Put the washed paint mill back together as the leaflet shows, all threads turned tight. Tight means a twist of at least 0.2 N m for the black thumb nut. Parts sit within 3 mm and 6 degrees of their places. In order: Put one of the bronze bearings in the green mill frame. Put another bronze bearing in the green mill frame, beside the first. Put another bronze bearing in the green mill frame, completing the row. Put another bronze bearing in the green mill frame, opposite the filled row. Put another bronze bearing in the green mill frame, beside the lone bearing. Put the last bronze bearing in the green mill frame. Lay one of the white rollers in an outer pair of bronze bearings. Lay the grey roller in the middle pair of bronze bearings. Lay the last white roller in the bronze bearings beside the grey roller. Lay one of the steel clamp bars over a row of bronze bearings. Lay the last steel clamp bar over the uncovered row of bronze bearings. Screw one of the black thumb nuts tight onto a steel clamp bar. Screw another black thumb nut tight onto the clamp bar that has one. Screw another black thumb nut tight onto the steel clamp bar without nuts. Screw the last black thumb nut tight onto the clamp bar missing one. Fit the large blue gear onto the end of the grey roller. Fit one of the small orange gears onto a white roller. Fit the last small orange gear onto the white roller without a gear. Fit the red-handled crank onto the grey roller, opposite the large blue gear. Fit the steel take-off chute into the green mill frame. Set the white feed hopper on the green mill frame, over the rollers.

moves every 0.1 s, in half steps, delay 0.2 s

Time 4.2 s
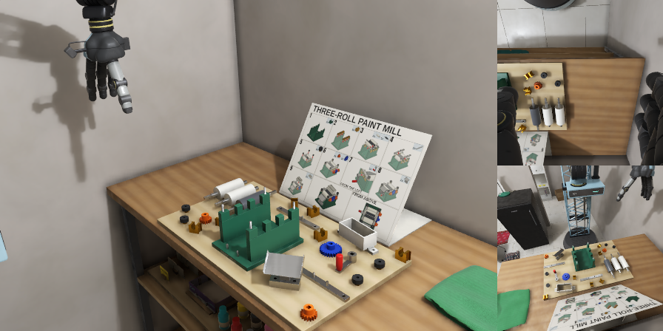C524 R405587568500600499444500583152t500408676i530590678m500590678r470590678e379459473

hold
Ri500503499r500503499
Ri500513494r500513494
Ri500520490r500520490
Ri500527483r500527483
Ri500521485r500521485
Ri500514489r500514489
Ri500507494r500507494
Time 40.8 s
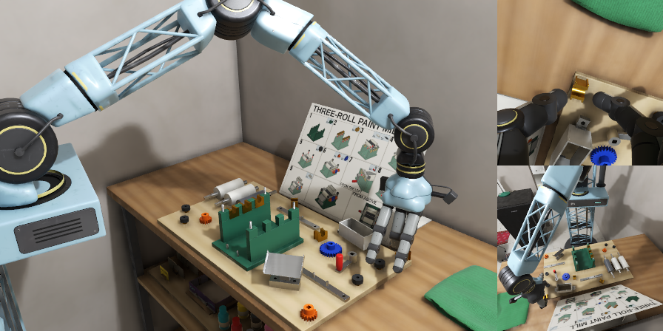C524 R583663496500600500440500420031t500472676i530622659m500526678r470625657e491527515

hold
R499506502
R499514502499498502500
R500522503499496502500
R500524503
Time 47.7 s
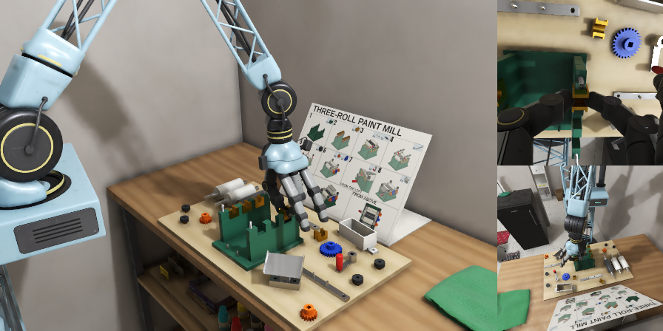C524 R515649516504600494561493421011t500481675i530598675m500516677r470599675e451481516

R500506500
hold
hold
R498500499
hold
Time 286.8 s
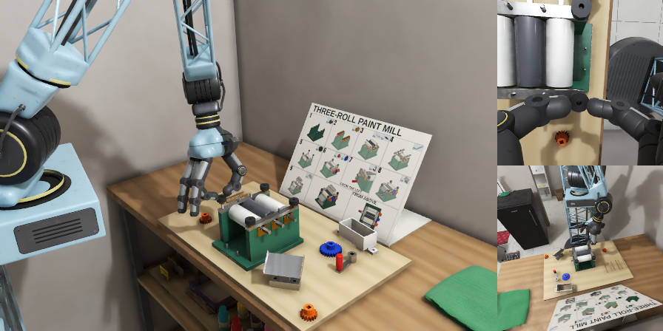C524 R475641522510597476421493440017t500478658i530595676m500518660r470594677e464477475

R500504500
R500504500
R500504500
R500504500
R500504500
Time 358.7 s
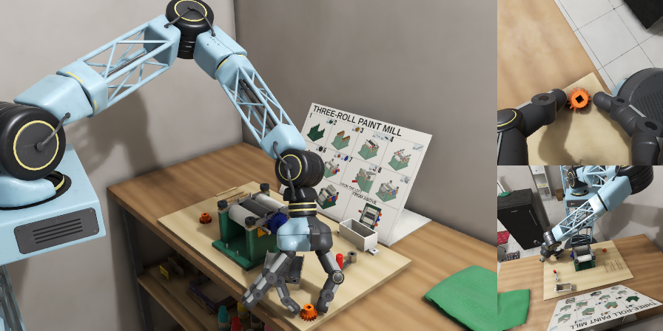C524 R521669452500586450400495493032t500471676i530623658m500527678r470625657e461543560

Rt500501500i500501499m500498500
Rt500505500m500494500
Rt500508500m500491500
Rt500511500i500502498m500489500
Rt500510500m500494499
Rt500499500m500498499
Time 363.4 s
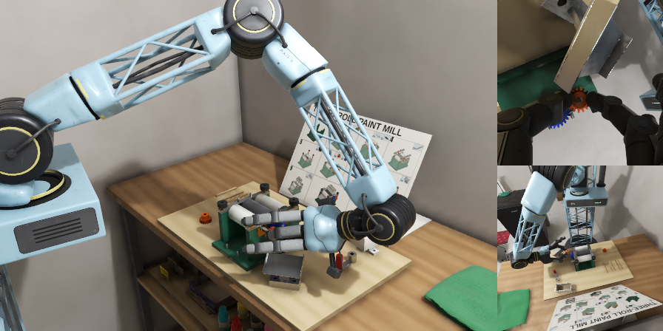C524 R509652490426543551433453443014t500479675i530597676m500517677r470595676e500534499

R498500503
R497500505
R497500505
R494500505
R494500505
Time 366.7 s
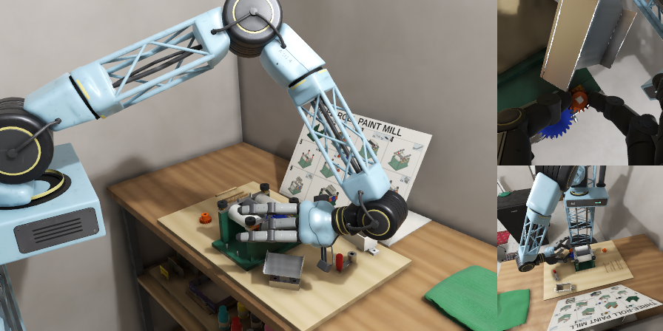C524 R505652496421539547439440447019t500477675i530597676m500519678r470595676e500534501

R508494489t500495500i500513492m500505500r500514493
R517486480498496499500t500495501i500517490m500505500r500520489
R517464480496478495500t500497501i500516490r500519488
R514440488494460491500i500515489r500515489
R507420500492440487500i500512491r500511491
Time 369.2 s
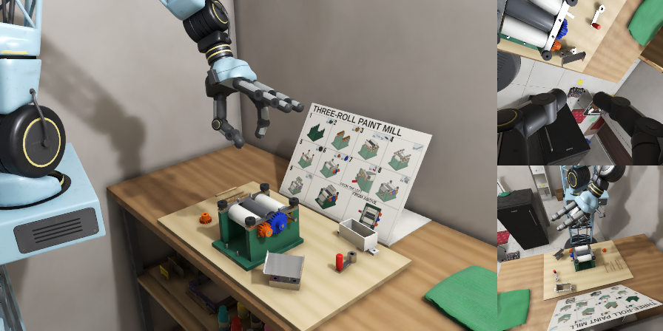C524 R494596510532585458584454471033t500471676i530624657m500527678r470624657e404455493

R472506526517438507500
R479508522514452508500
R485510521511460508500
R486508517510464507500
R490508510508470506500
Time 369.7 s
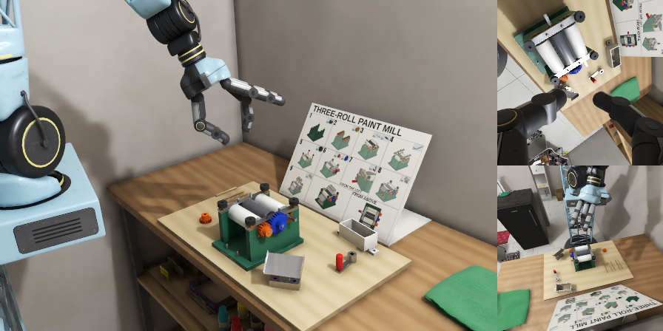C524 R486597519541591496590460520033t500471676i530624657m500527678r470624657e395451470

R494508508505476506500
R494508508505478506500
R493508510504478505500
R491506509504478505500
R493508510504478505500
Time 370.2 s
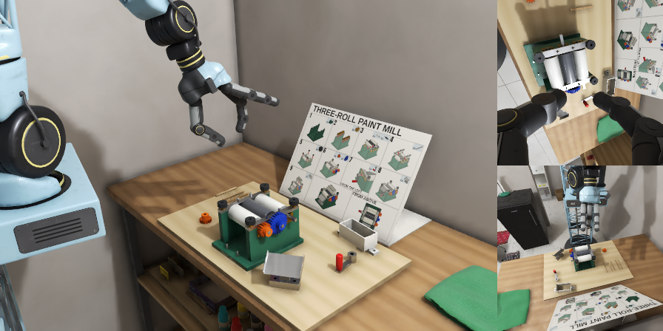C524 R482599524534593513582463543033t500471676i530624657m500527678r470624657e395451467

R494508508504478505500
R494508508503478507500
R491508509503478507500
R493510510503478507500
R494510508503476507500
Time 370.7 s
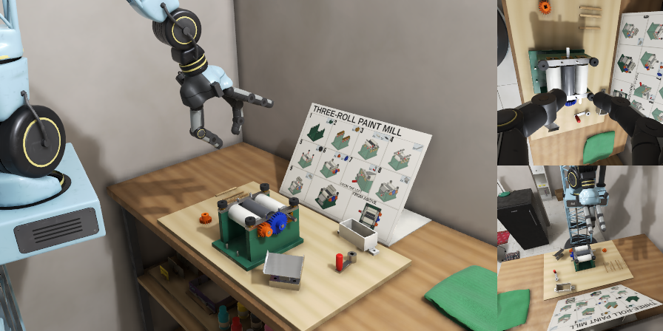C524 R480602526526594522573466559033t500471676i530624657m500527678r470624657e397451470

R494510508504476505500
R491510509504478505500
R491510509503476507500
R491514513501468508500
R493520517502458511500
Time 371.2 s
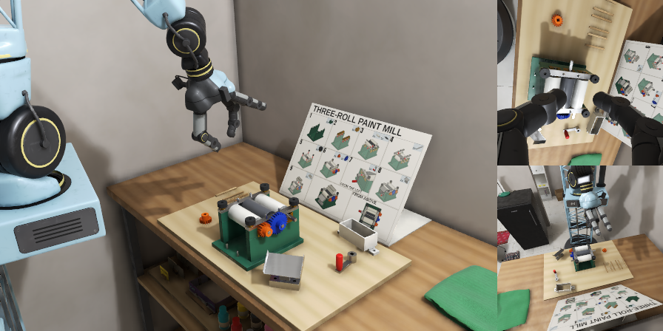C524 R478604529517594529562467571033t500471676i530624657m500527678r470624657e399451475

R489524519501454513500
R488530521500448514500
R485538524497436518500
R485546528495428521500
R485550531492424521500
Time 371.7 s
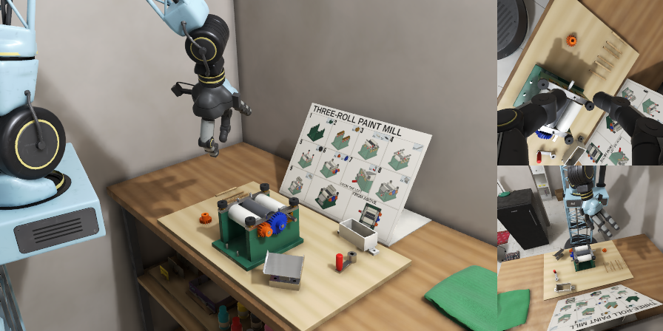C524 R475610533495595531533472590033t500471676i530624657m500527678r470624657e409455488

R484552530489422519500
R481556531486420517500
R480560532484420516500
R481562533482420512500e528568603
R480564532480420508500e508570606
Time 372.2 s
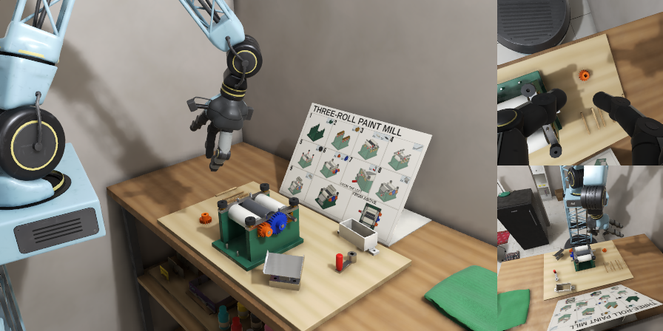C524 R470623541463593507468480593033t500471676i530624657m500527678r470624657e428468513

R477568533479420505500e491570606
R477572533479420502500
R475578532477418498500
R474580530479420495500
R476572527483434493500e434564586
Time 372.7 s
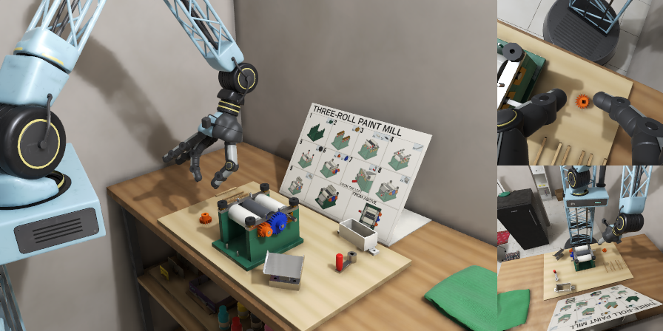C524 R464641548467586461413488548033t500471676i530624657m500527678r470624657e430486541

R482560519487448494500i500500499e437554568
R488546511493466493500
R493534507496480495500i500501499
R498520503500490497500i500503497
R499510502i500503497
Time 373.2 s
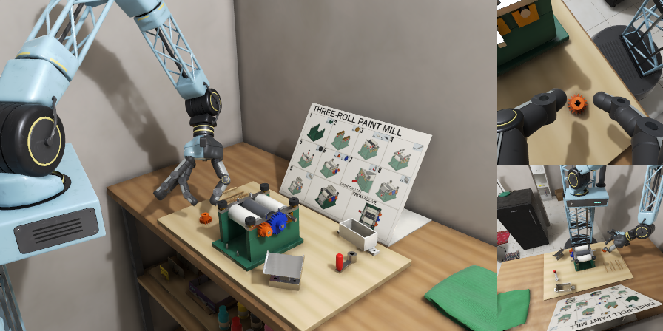C524 R460660554500579438400495494033t500471676i530621661m500527678r470624657e416504563

Ri500505496
hold
R500500500
hold
R501502498i500502498
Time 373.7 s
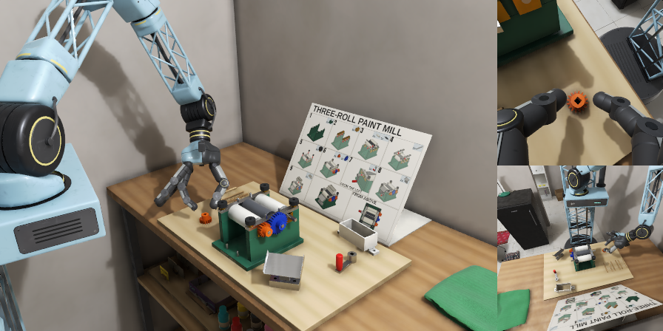C524 R459662554503579438401496491033t500471676i530622659m500527678r470624657e415505564

R501508498
R501514498
R502522497
R502524497
R501522498i500503497
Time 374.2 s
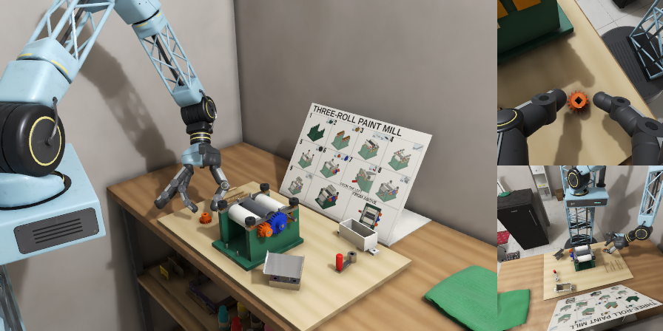C524 R460664554503579438400496491033t500471676i530623659m500527678r470624657e416506565

R500516500
R500512500
R501506498
R501502498
hold
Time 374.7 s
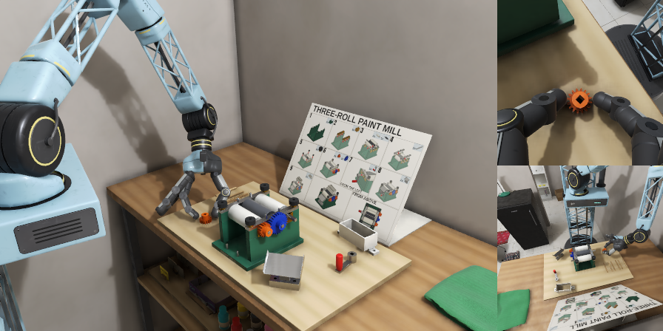C524 R460669554503579438400496491033t500471676i530622659m500527678r470624657e417510567

hold
Rt500502500i500502498m500498500
Rt500506500m500495500
Rt500509500m500492500
Rt500511500m500490500
Rt500503499m500496499
Rt500509497i500501499m500486495r500498502
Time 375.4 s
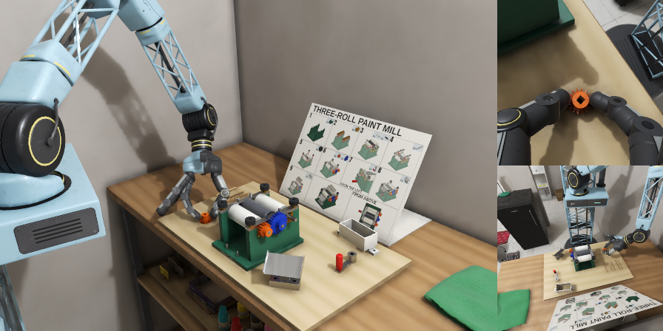C524 R460669554503579438400496491019t500478676i530621660m500520678r470624657e417510567

Rt500515493i500497502m500475488r500494505
Rt500520491i500493505m500470485r500491508
Rt500519492i500493505m500471486r500492507
Rt500519492i500496503m500469485r500492506
Ri500499501r500493505
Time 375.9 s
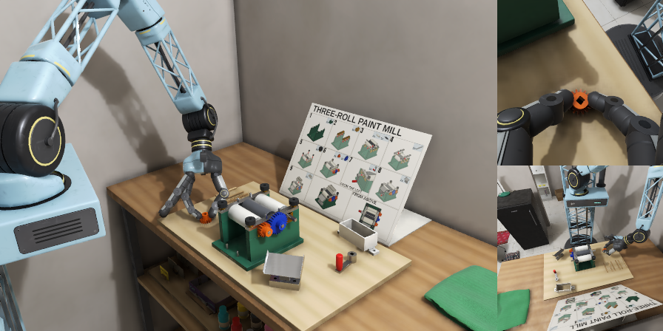C524 R460669554503579438400496491015t500481675i530612667m500519678r470618663e417510567

Rr500495503
R500496500
R501482498
R502466497502506501500e500474483
R510446492505524503500t500518493i500499500r500505497e523458465
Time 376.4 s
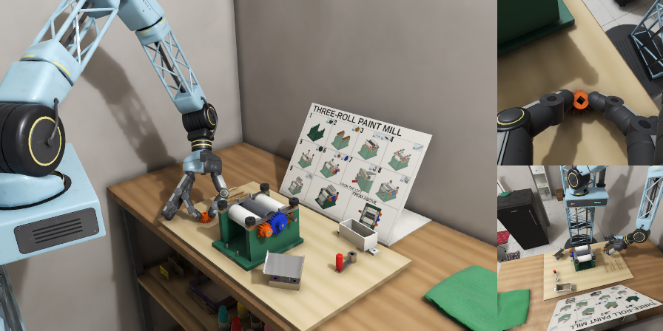C524 R460668554503579438400496491014t500481675i530609670m500519678r470603673e417509566

R518430488508542506500e548444443
R527418482514562508500e568434421
R531412477517576507500i500495503m500468484e571428406
R530412475521582505500i500493504e563428397
R528416474522584503500e547430396
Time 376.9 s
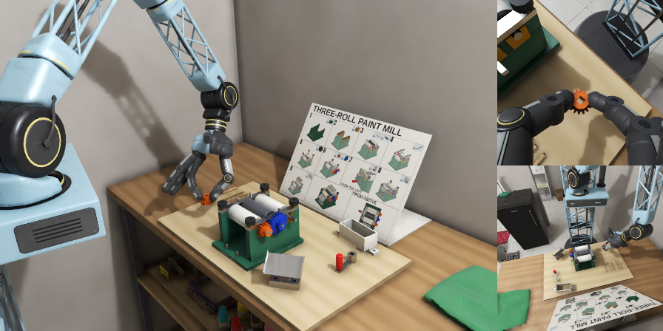C524 R464651551479583449404492527014t500481675i530607670m500519678r470608671e425497554

R527422472522584501500e529432396
R527426475520584497500i500497501e514434397
R526430474519584494500e495434399
R524434473519584491500i500497501e477436401
R524436473517584490500i500496502e460438404
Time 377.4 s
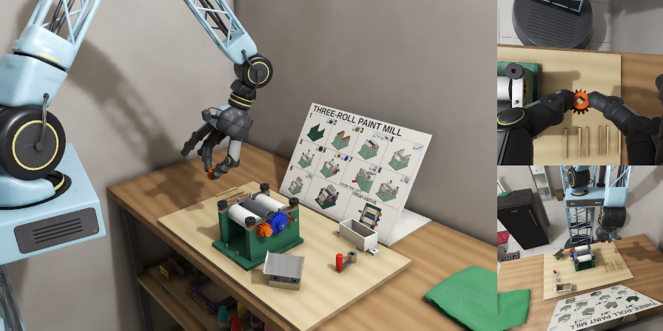C524 R471628545457590498456481588014t500481675i530599675m500519678r470608670e434474522

R524438473515582486500e446440406
R524442473512582484500
R522446472508582481500
R524448473507582480500
R524452476504576481500
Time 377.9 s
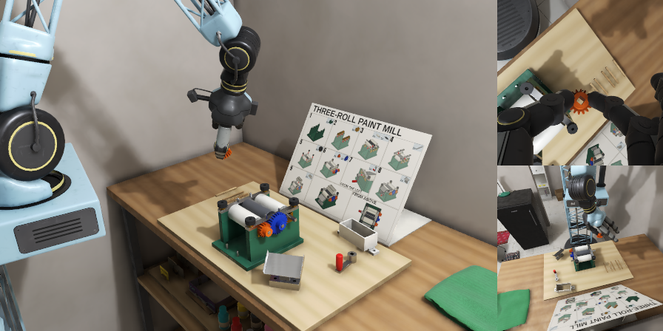C524 R478614540480593532520472594014t500481675i530595676m500519678r470608670e423461501

R521464481500560483500
R516476487498546486500
R515482489497538490500
R515482489497536490500
R513486492497530490500
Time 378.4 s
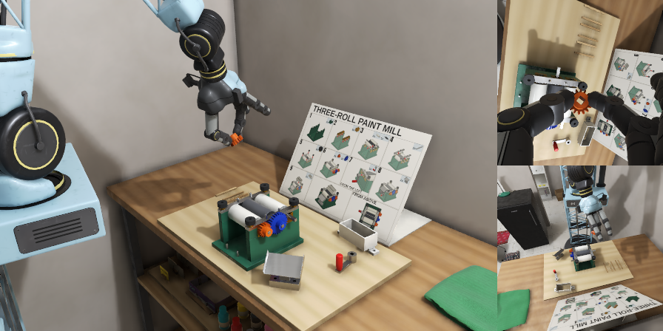C524 R484604534515592535565464567014t500481675i530595677m500519678r470608670e405453481

R509490494497524493500
R509492494496520495500
R509492494496518495500
R509494494496518495500
R509494494498520496500
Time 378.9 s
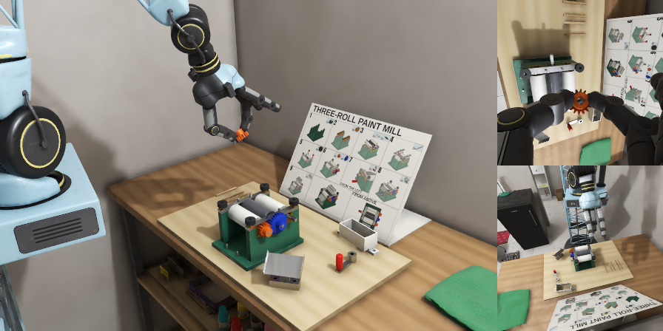C524 R487601531529592527577461550014t500481675i530595677m500519678r470608670e399451476

R509494494498520496500
R510494492496520495500
R509494494496520495500
R511494495496522495500e491500513
R513494492496524495500e491502520
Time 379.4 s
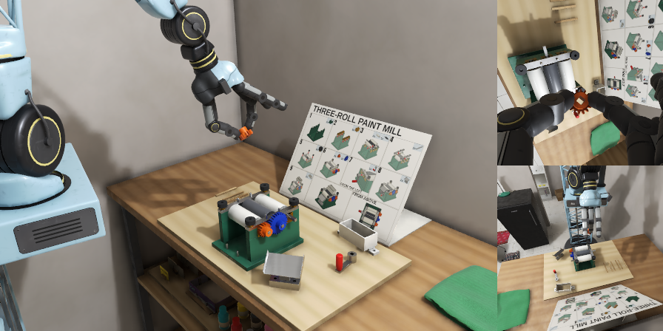C524 R490599529537591519584459537014t500481675i530595677m500519678r470608670e398451475

R514494490495526497500
R517492490493530495500
R516492492495526494500
R513494492496524495500
R517496490493530495500
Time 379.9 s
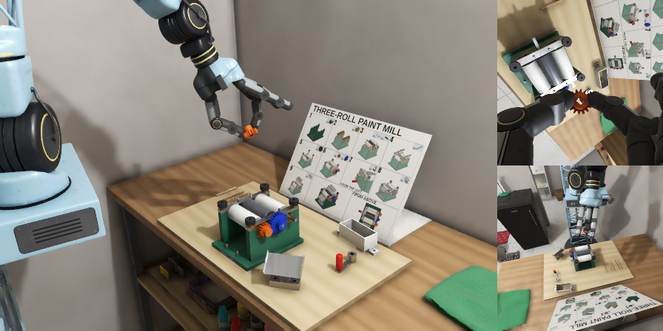C524 R494597527543590506588457518014t500481675i530595677m500519678r470608670e395452480

R529494484487548494500e488516587
R535494481486562492500e497524605
R539498479485564494500e506532617
R539502476483560496500t500517493m500467483e513540624
R537506479483556496500
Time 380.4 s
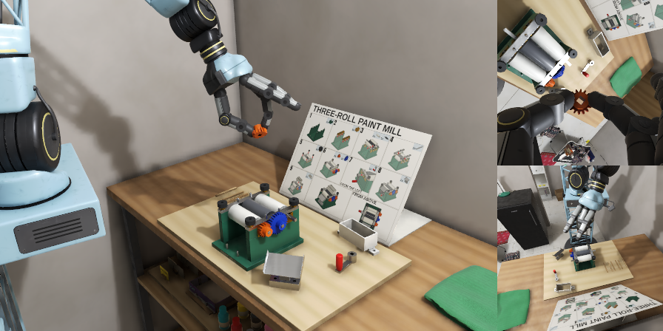C524 R500595522545587480587452486014t500481675i530595677m500519678r470608670e394455495

R535510481484556498500
R536514477484556501500
R538518478486556502500
R537522479485556504500
R535526478485558507500
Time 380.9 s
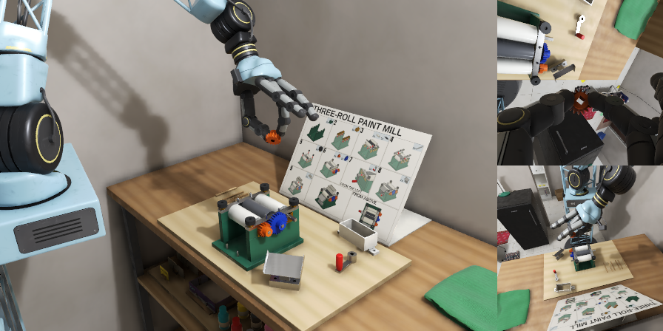C524 R510598515526581448568447450014t500481675i530595677m500519678r470608670e401468527

R535530478487558508500
R534534480487558508500
R532538479489560509500
R532544479489562512500
R531550477490564515500
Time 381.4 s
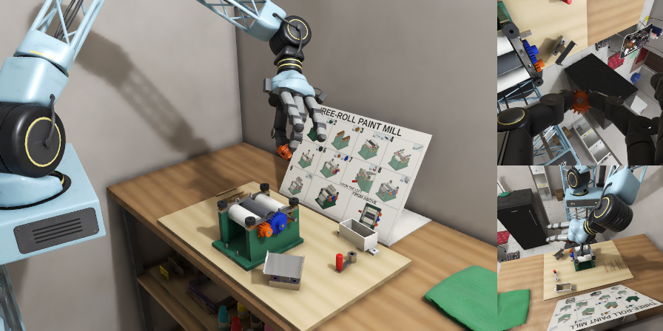C524 R518605510487574434537441428014t500481675i530595677m500519678r470608670e425491549

R527554480491568516500
R524558480494570515500
R522560479497568518500
R519564479500570517500
R515568482500572517500
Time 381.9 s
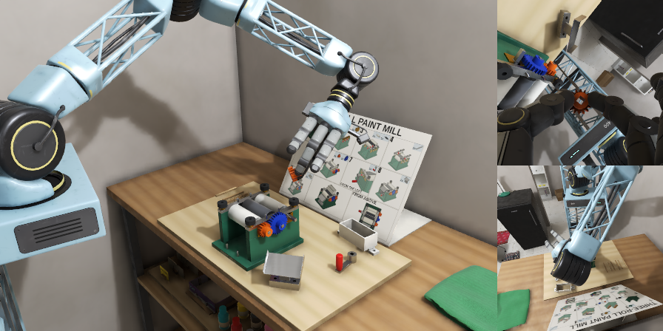C524 R524619505441563450497436423014t500481675i530595677m500519678r470608670e460519550

R513574482503576520500
R510584483506580519500
R507584483507576517500e584562398
R502574490510564514500e565532397
R499558494509548509500e547504406
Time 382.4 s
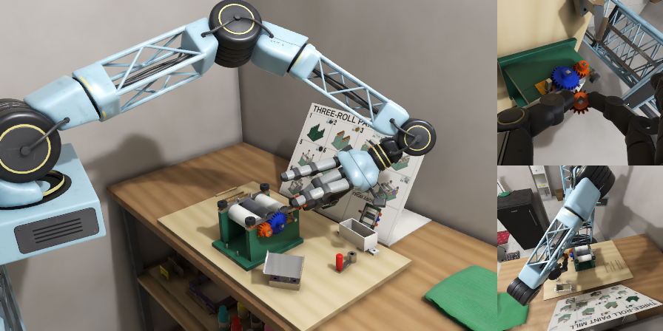C524 R527640502413550503459432439014t500481675i530595677m500519678r470608670e489544530

R497542500507532505500e530492426
R497526505504520501500e517484448
R495516504501512498500e509484467
R496506502501506498500e505490482
R500502500
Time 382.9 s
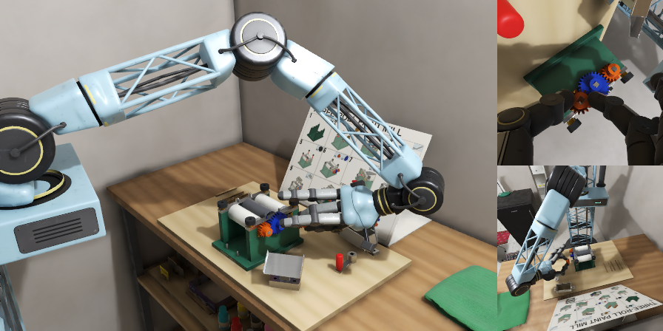C524 R527652503416543535445432452014t500481675i530595677m500519678r470608670e502547507

Rt500516494m500467482
hold
hold
R499500502497498508500e506508487
R498502506494496513500e513516478
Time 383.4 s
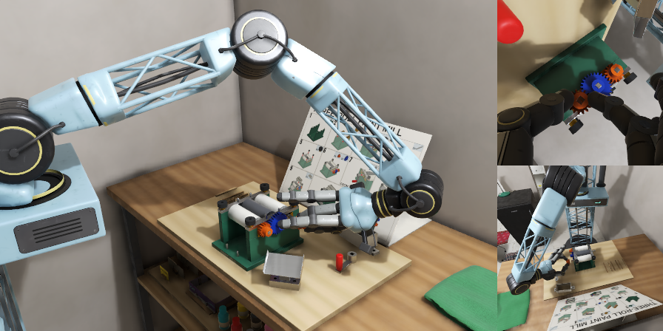C524 R527653503417543535444432452014t500481675i530595677m500519678r470608670e502546506

R499502504495496511500
R498500503
R495500504
hold
hold
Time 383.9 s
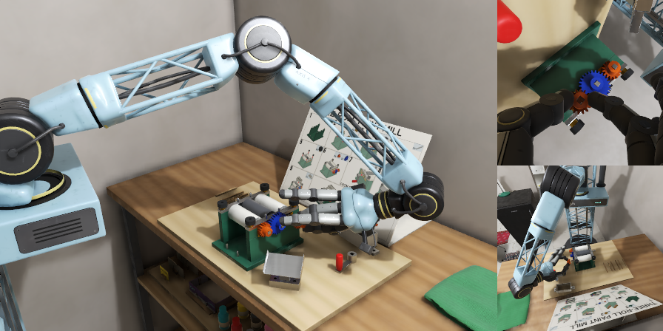C524 R526653504413538532451427453014t500481675i530595677m500519678r470608670e503549503

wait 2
R499498502
R498498503501500498500
R498500503
R498500503
R498500503
R497500505
